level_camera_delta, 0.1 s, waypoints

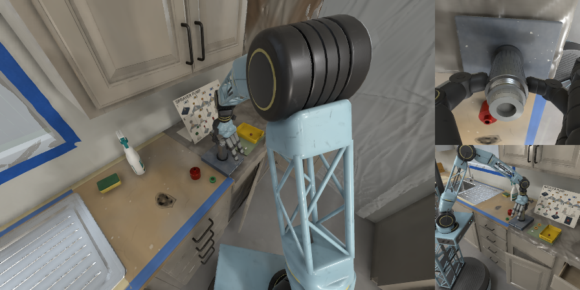R 31 601 611, 0 100 0, 77 0 -64, 46, tips 0 -36 162, 30 103 173, 0 33 161, -30 107 170. Base. Head 10 44. Camera 1640, 0 70 72, 100 0 0

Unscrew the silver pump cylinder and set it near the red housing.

R500499498499451500486t500524489i500505496m500465479r500495503 B499500500
